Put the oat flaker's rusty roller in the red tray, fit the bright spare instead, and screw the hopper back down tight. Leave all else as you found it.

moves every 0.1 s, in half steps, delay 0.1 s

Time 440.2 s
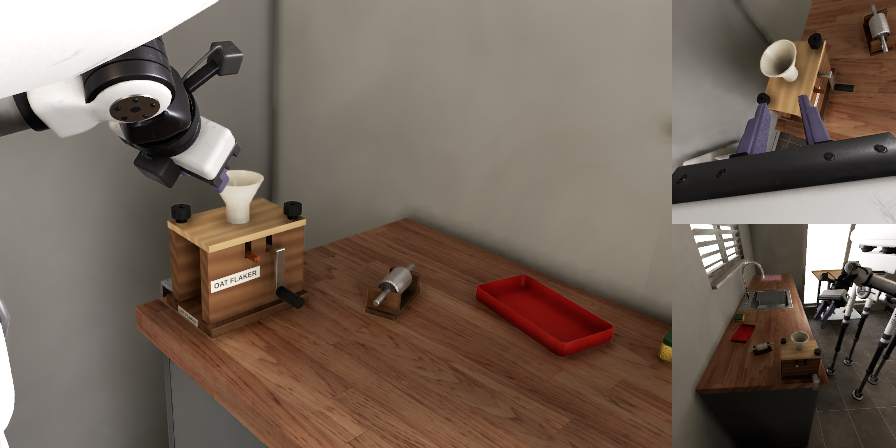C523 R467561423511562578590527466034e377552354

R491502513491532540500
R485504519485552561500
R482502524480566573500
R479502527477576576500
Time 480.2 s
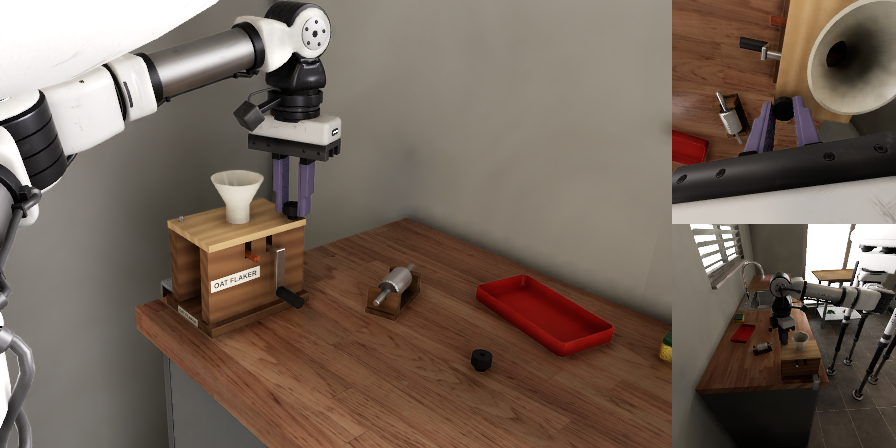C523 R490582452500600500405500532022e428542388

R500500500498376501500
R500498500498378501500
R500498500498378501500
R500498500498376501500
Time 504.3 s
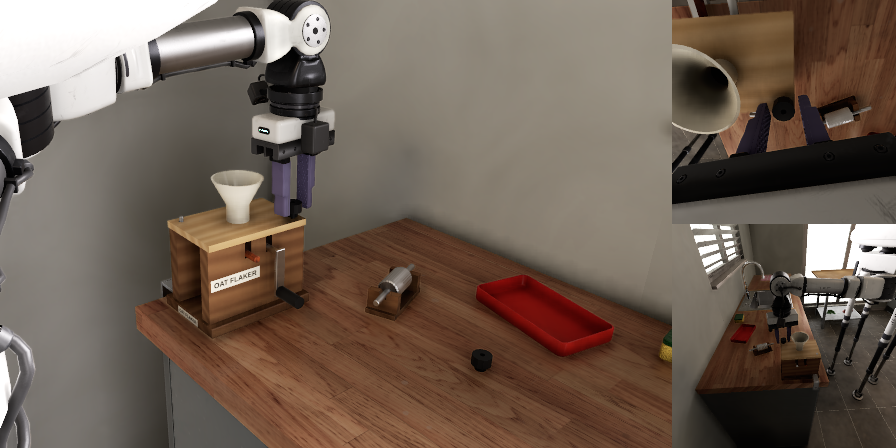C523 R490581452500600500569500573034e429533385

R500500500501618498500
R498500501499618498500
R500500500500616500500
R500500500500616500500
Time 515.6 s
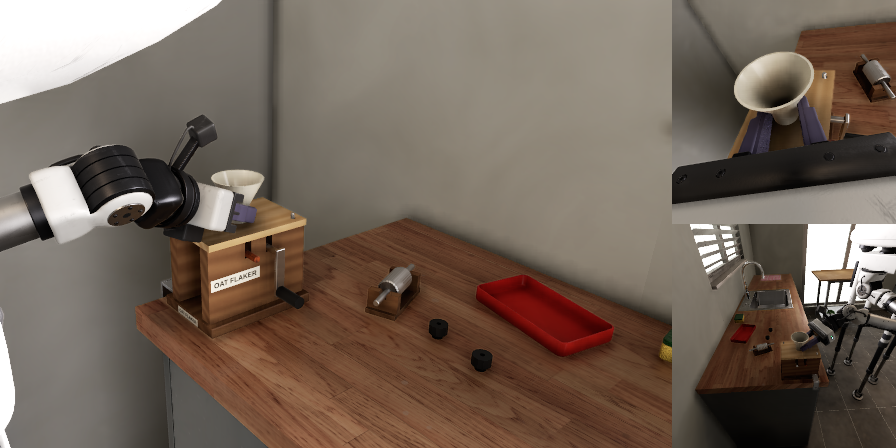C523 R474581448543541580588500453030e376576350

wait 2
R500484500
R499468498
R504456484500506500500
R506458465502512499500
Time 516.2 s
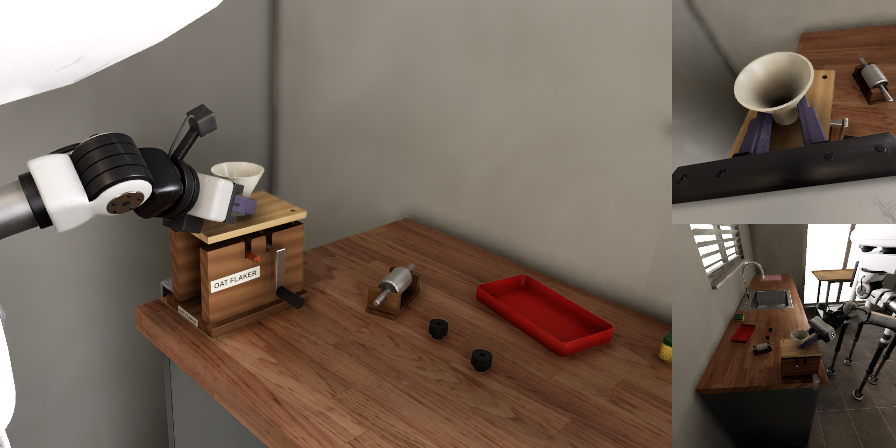C523 R474577448543542580588500453030e376574350

R512466430502524499500e470468455
R517480405500532500500e463468438
R528496391500540500500e465476433
R541510387500542500500e475486443
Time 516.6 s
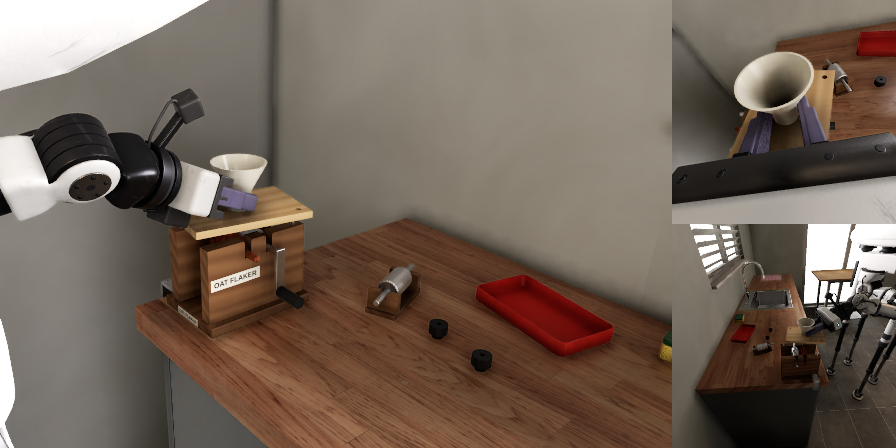C523 R476572432557541571578500438030e370568342

R554528396500544500500e487500464
R566544407500544500500e498514488
R574564434498544501500e507528515
R579576456498544501500e520536540
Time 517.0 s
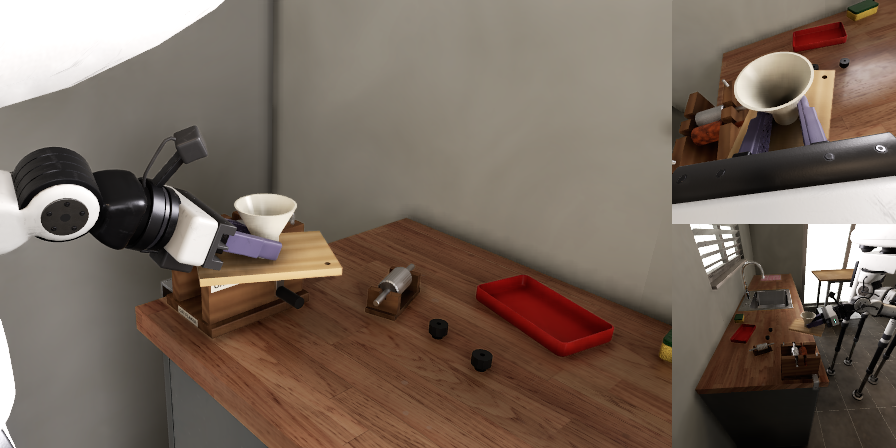C523 R488578412576541551556501417030e367567334

R580586474500542500500e531544555
R578586483500540500500e539558559
R566582489500534500500e540562551
R549574489500526500500
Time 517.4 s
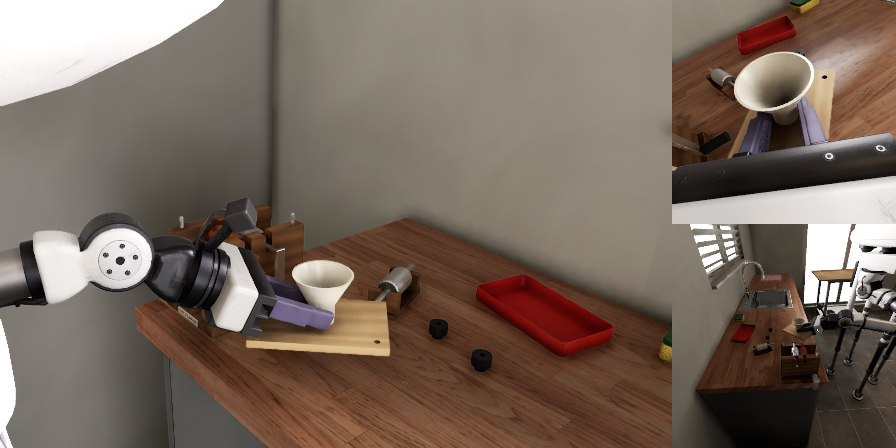C523 R504596406587542526529500404030e373577344

R527564494500516500500
R510554497
R500540500
R498524501
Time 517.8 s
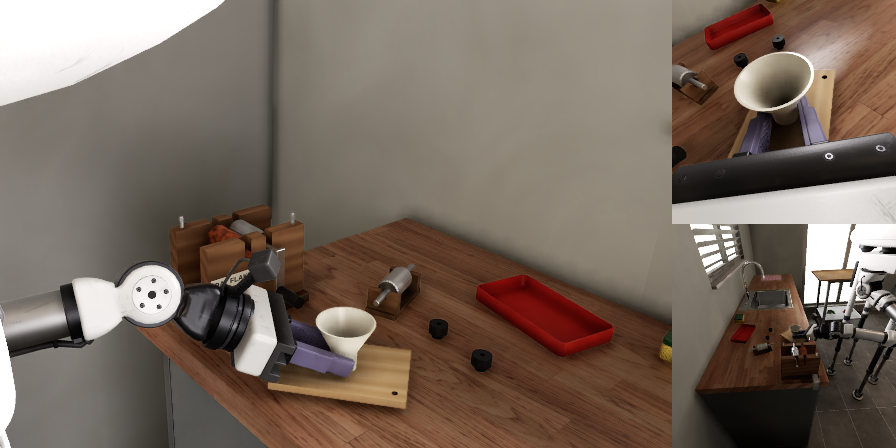C523 R509609405589541518519500402030e378587349

R500512500
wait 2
R499506498501500502519
R499502498501500502523
hold
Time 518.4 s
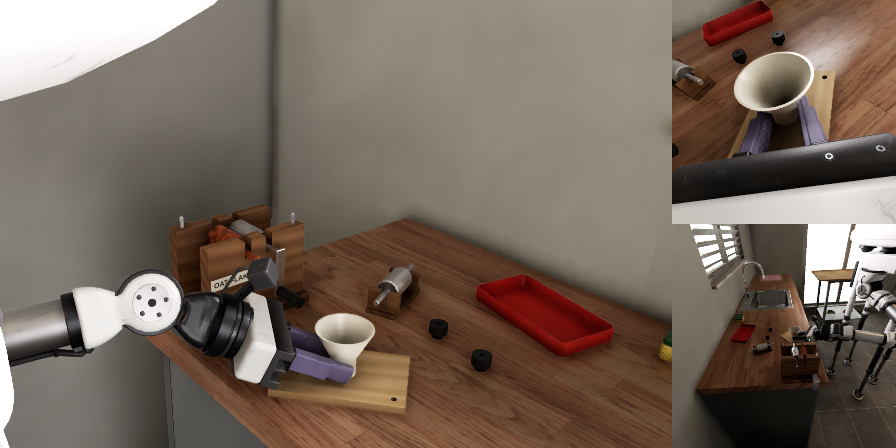C523 R509610405590541518520499402030e379589348

hold
hold
R496500501
R482492497
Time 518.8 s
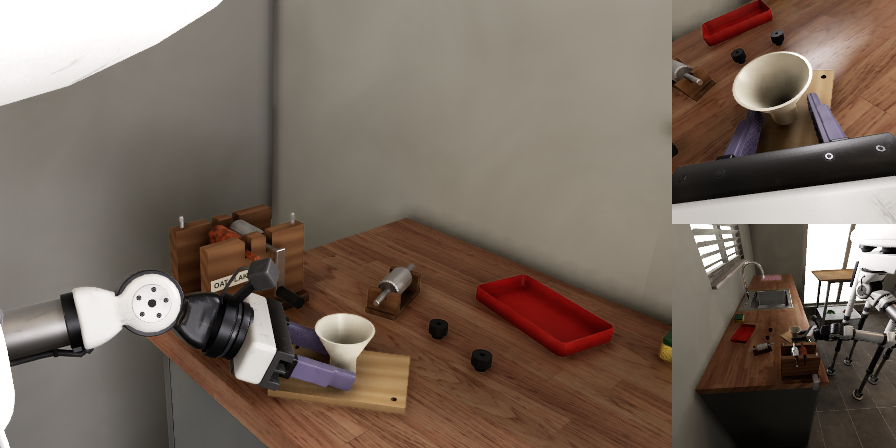C523 R509610405589541518520499402053e378589348

R462482493502500501500
R442470488504500501500
R426464489509500503489
R413458495524504510500
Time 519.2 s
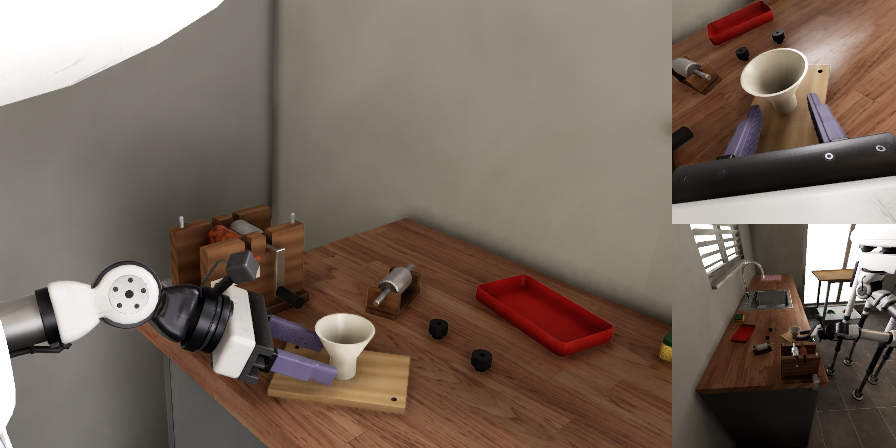C523 R502607404589542518520501402053e375588342

R402454502543506518500
R400452513558508526500
R399450526567510534500
R406446543566512539500
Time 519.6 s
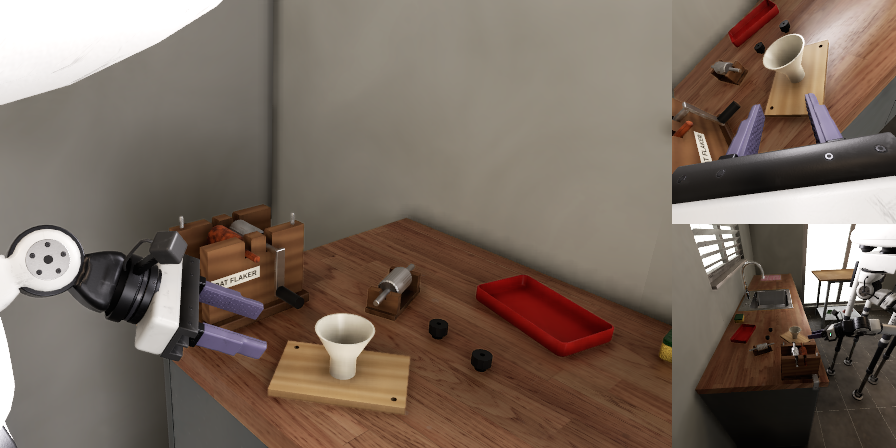C523 R482597405585545528515530406042e367585326

R418442560565514543500
R433444576562516546500
R449446588558516547500
R464452590551516545500
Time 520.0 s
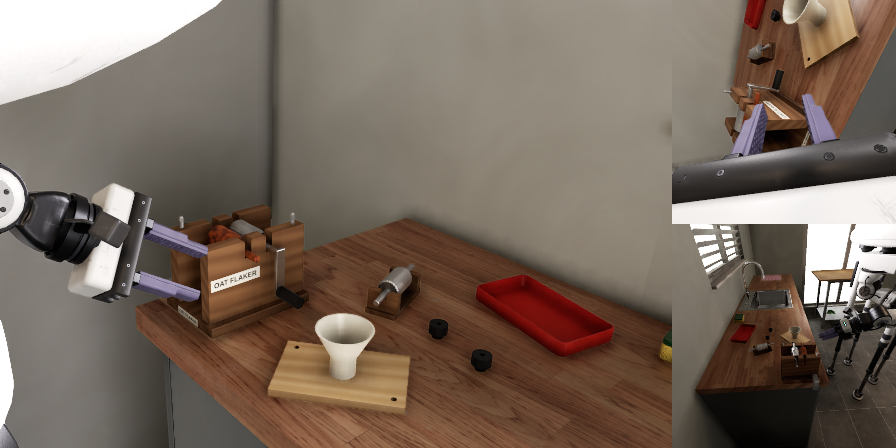C523 R465586417574552543490571430042e365577324

R477458584542514542500
R486470565531510533500
R492480542519508521500
R496490520509504510500
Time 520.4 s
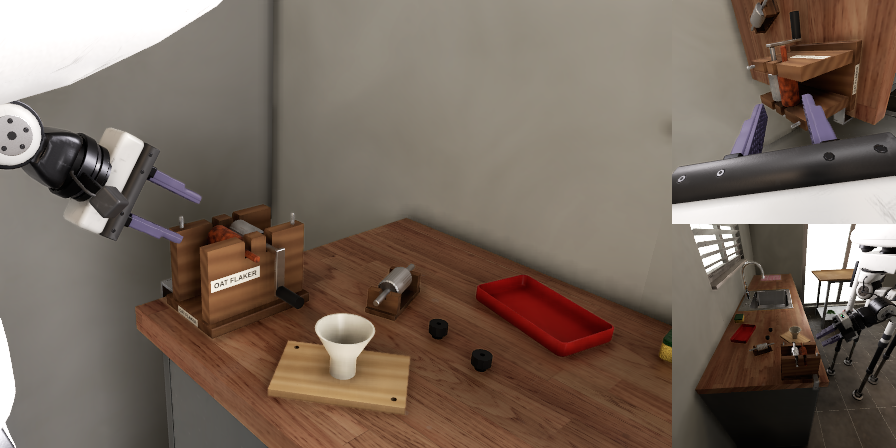C523 R459577434563557553462582457042e367567334

hold
hold
hold
R508514506
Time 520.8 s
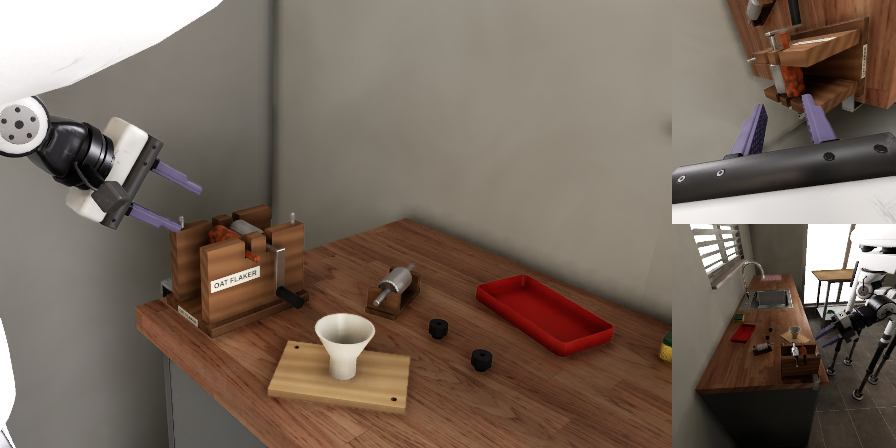C523 R459576436561557554457582462042e367566336

R517528514
R525540520
R528546523500498500500
R530542524
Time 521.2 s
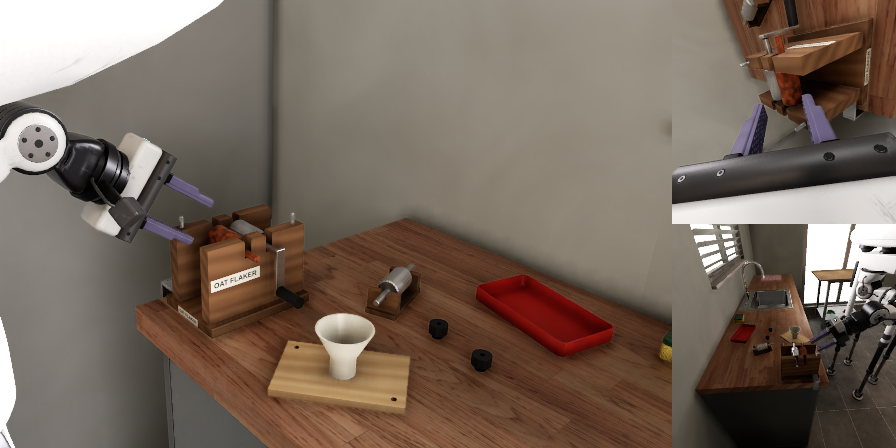C523 R463582439561557554457582462042e369568339

R528536523
R525530522
R521526521
R520520519
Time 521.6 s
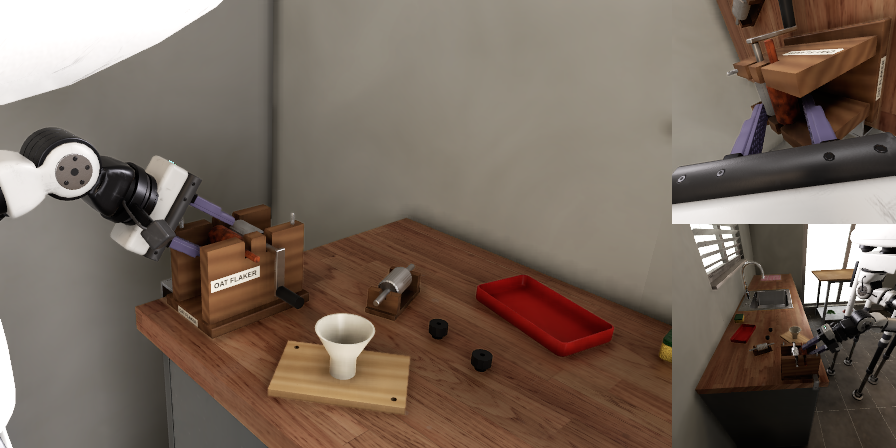C523 R468589444561557555458582461042e372570344

R515516516
R511510509
hold
hold
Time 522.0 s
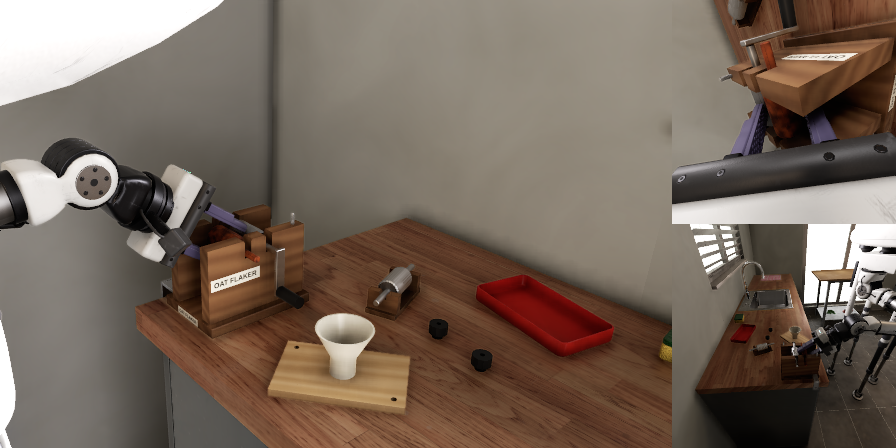C523 R471592447561557555458582461042e374572348

R499500498500500500460
R500500500500500500460
R500500500500500500460
hold
R500500500500500500462
hold
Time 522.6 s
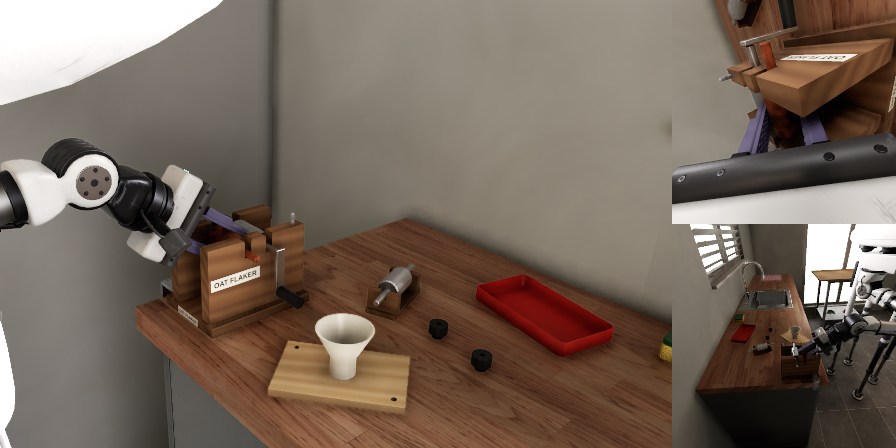C523 R471592446561557555458582461031e374572348

hold
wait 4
R500480500
R502458499
R515440502501502502500
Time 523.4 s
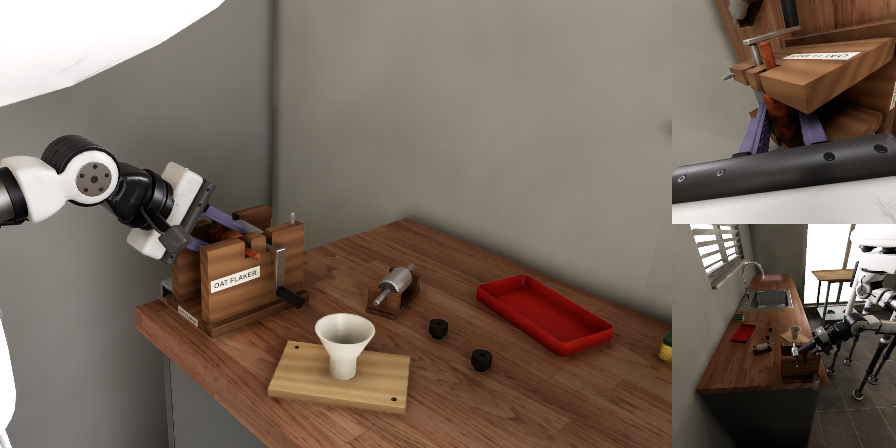C523 R471590447561558555458582461031e374571348

R536432502499502502500
R568430505497504503500
R596432507495506504500
R611450508495508506500
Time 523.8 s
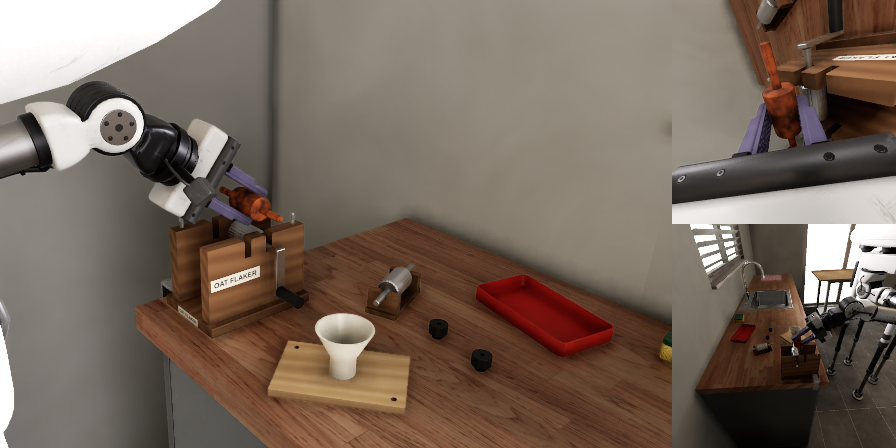C523 R481577447560560552455580461031e378562355

R617472509495508506500
R623490505495508504500
R623498505495506504500
R622504503495506506500
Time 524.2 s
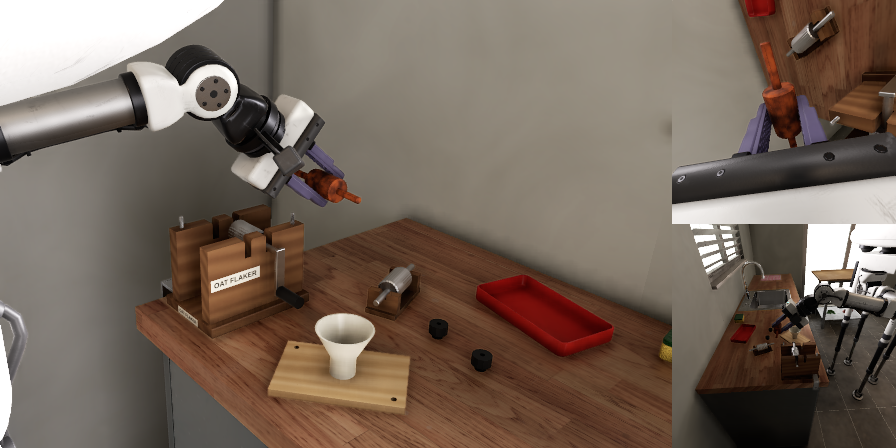C523 R506572449561565546449576460031e393552371

R622508503496506507500
R623510501495506506500
R623510501495508506500
R623512499495508506500
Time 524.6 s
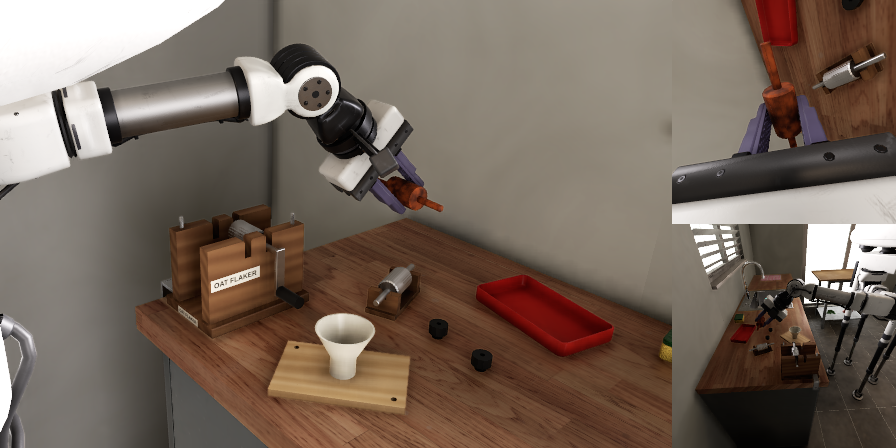C523 R532574449559569541444572459031e414547383

R620514497495506506500
R622516497495506506500
R620516497495508506500
R616516497498506507500
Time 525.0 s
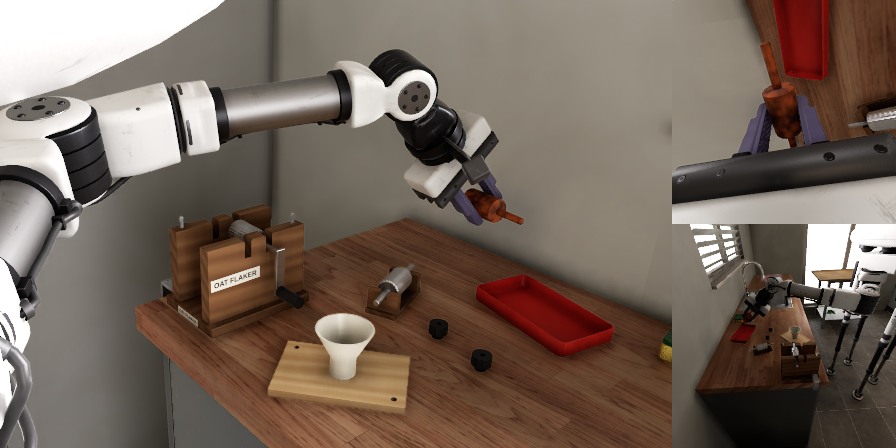C523 R558577448558574535438568460031e438546390

R606514498497506505500
R582510496497504505500
R552508499
R523502501500502500500
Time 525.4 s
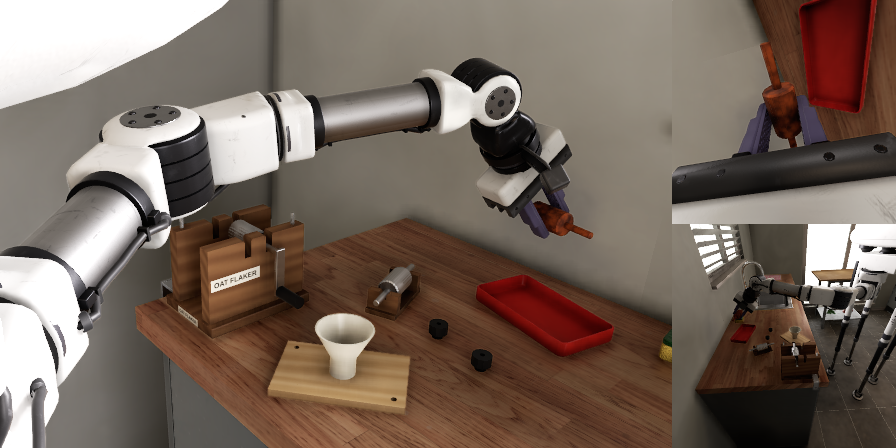C523 R578580447556577531434564461031e462547391

hold
R498498501
hold
R500500500501500502500
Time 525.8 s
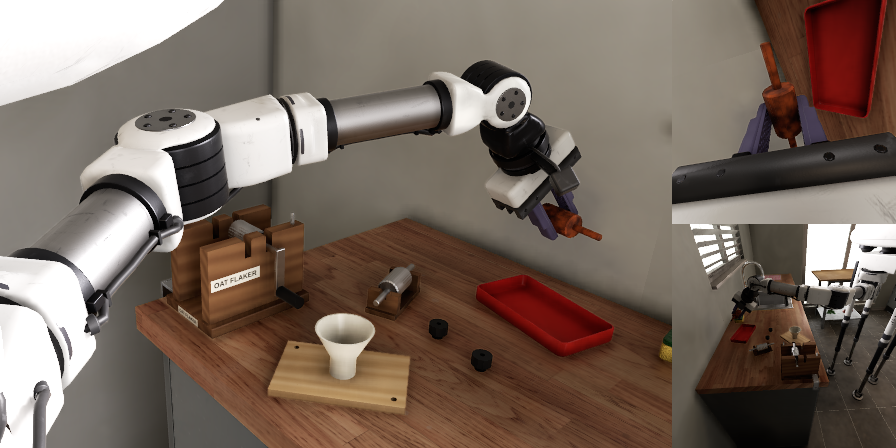C523 R580581447557577530434564461031e465547391

R498512499498500507500
R496526495494500514500
R496546493488500524500
R497562490484502532500
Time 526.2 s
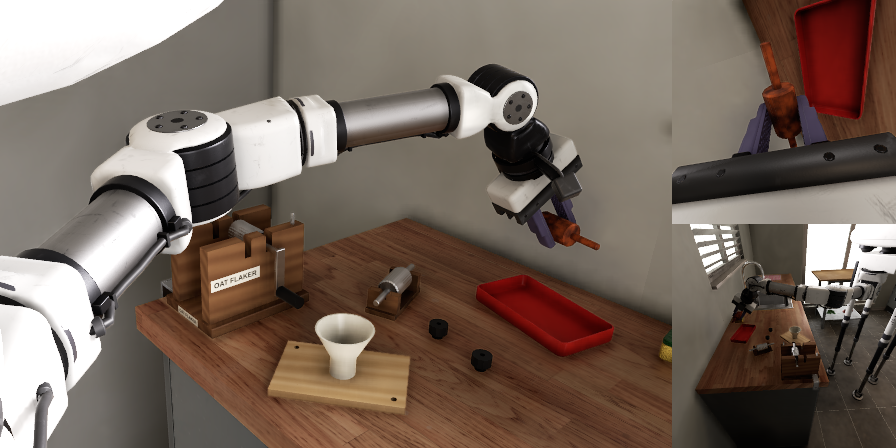C523 R580585447551581528429558460031e468547390

R497572489482502537500
R494574487482502537500
R495570489486502529500
R496564493491502519500
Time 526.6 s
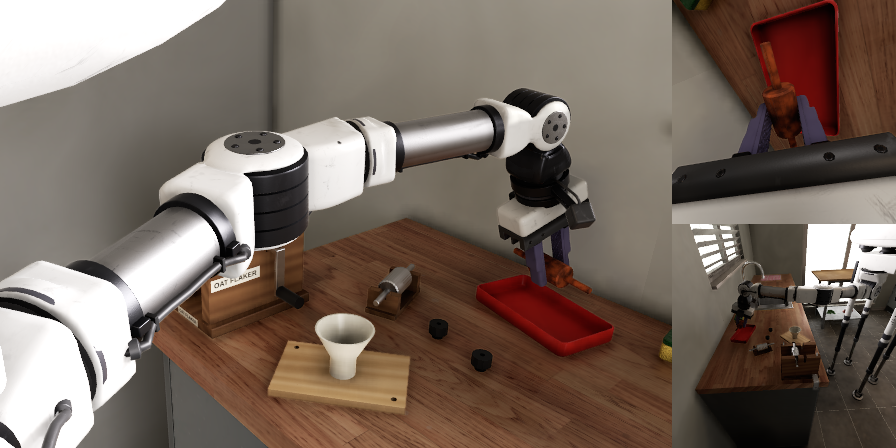C523 R579600445528595517417533455031e484550386

R497552497495500510500
R498544499499500502500
R498530501
R498520501
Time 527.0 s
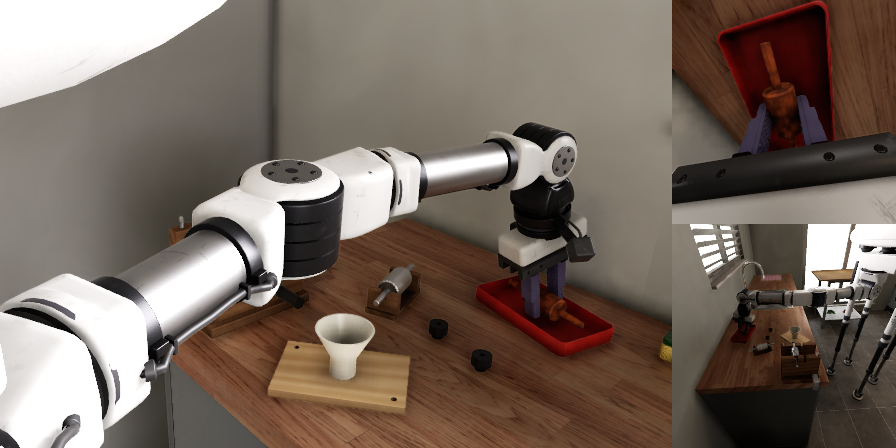C523 R578611444522597514415526454031e492555383

R500508500
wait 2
R500504500500500500510
R500502500500500500513
hold
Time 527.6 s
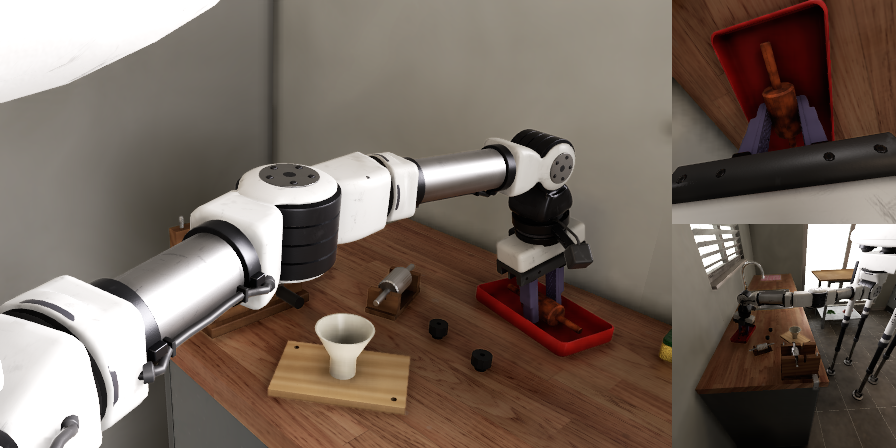C523 R578612444522597514415526454031e492556383

hold
R500504500
R500502500
R495484497
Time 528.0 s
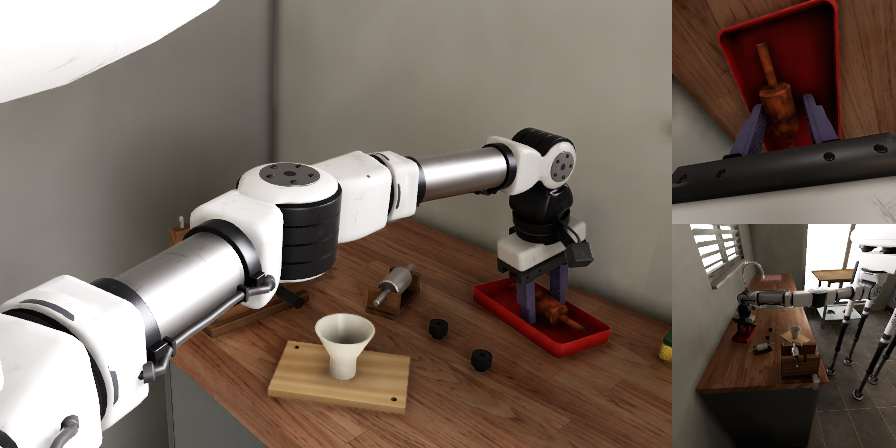C523 R578612444522597514415526455043e492556383

R488460495500498500500
R479436494499492498500
R471430494501478498503
R457448502507446494500
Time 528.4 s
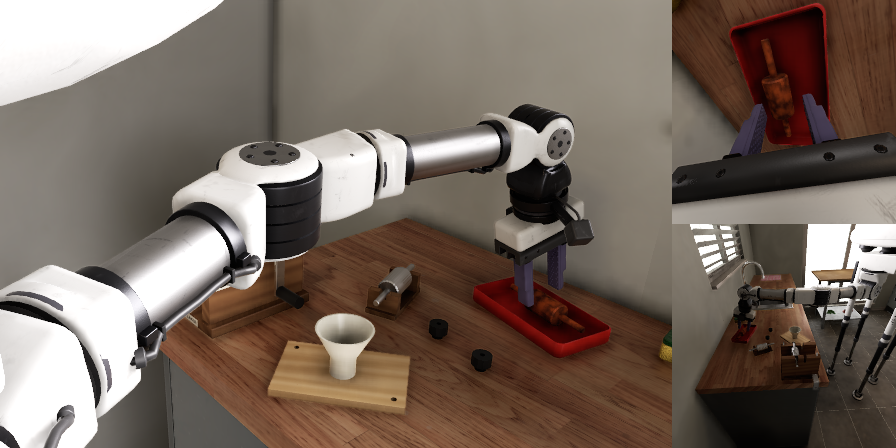C523 R575602443522596515417527451044e487552385

R443472511512414492500
R432488516514396492500
R427490515517388493500
R425490516518386497500
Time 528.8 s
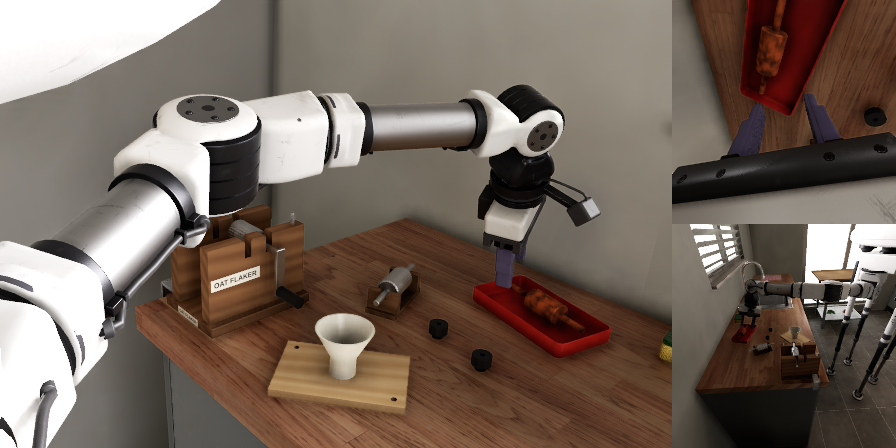C523 R563597445513593534462536415047e473543388

R423488515519386501500
R426486512518390505500
R428486509515394508500
R433486506513402509500
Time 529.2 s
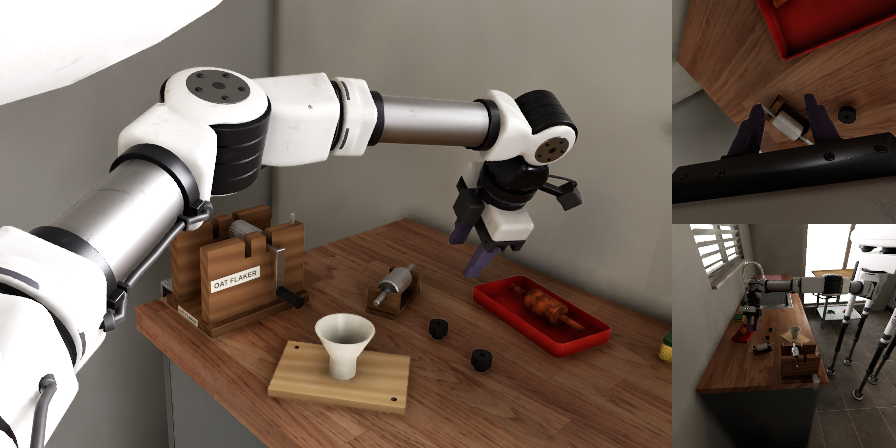C523 R547594449479587544532548419047e475538386

R438488502511410509500
R454490499507430510500
R470494497502452508500
R482498497502474506500
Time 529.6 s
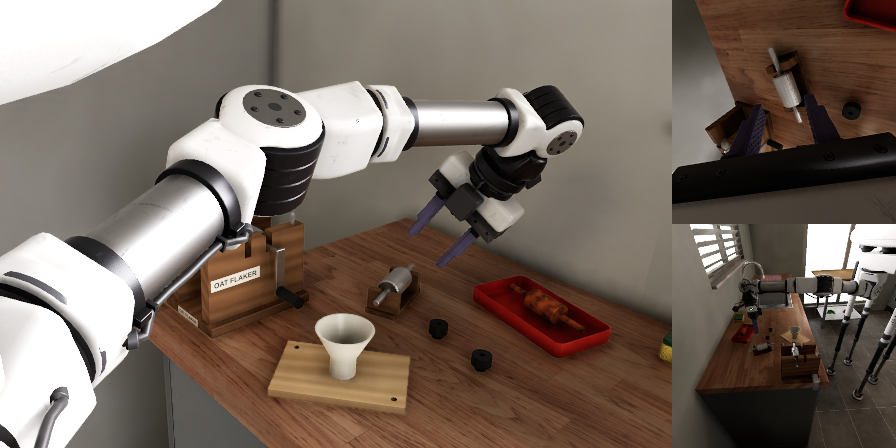C523 R535592449452583529567556452047e486540383

hold
hold
R500500500500500500500
hold
R495512504499500496500
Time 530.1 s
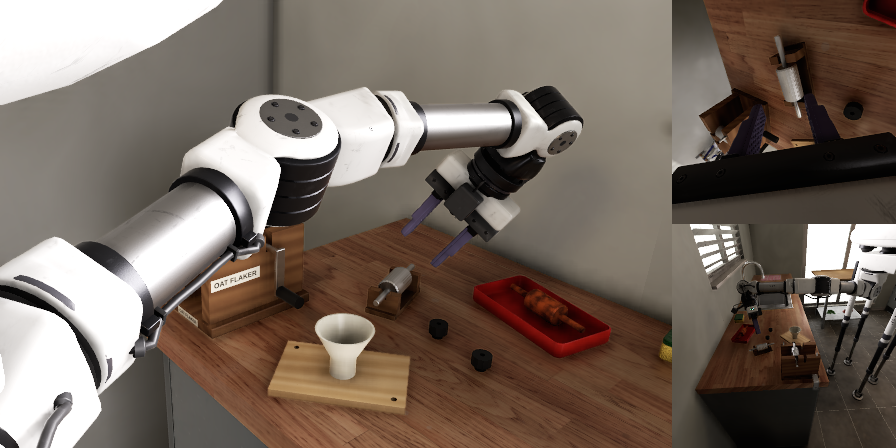C523 R534591449449582526570557458047e489542382

R490528507496500493500
R480546510495500491500
R476554511495502489500
R476554511
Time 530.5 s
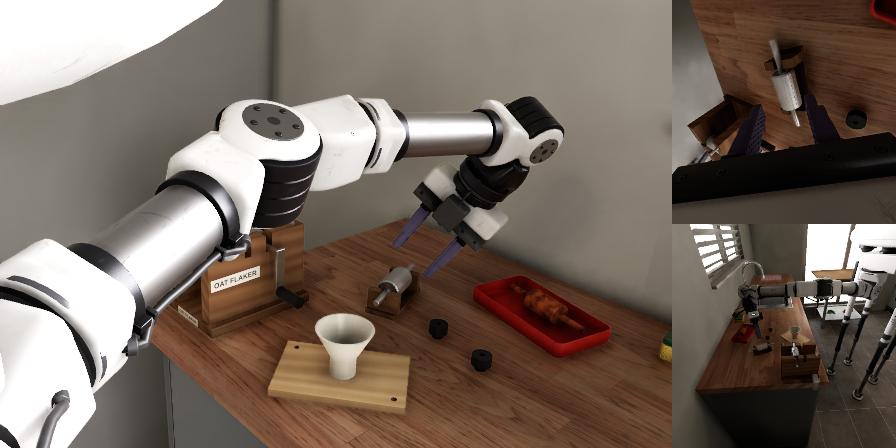C523 R531598451453585524573553456047e486544384

R478546511499500496500
R482538510499500498500
R481530508
R491520505
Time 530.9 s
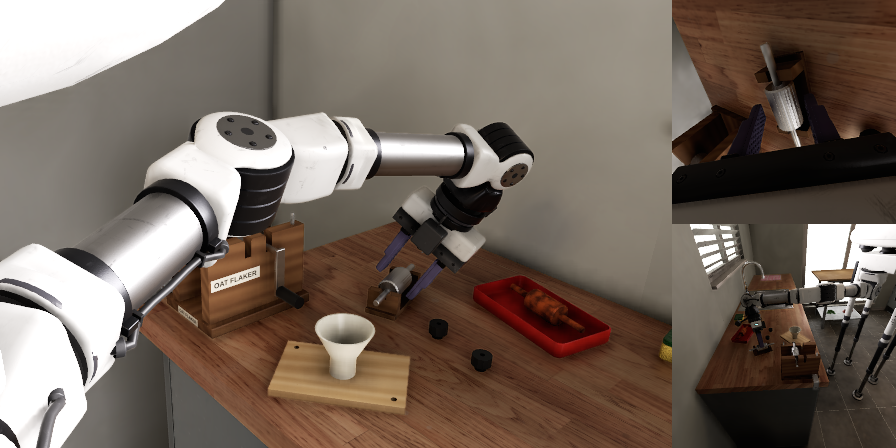C523 R527607453455587523574550455047e479547387

hold
hold
R498502501500500500460
R498502501500500500460
